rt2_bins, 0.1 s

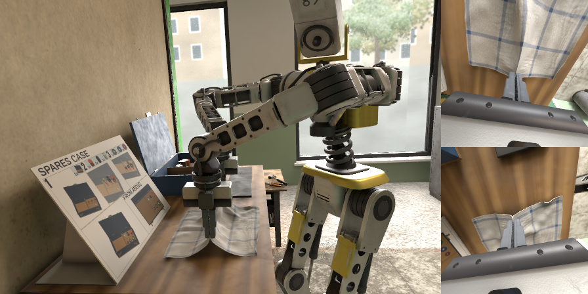R 387 -79 60, 1 -1 -100, -87 49 -1, 2. L 517 146 61, 2 -1 -100, -87 49 -2, 2. Base. Camera 750 790 403, -38 -90 -19, -91 40 -6

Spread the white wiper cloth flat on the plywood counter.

0 133 125 145 127 125 128 249 133 125 145 127 126 128 250 128 128 128
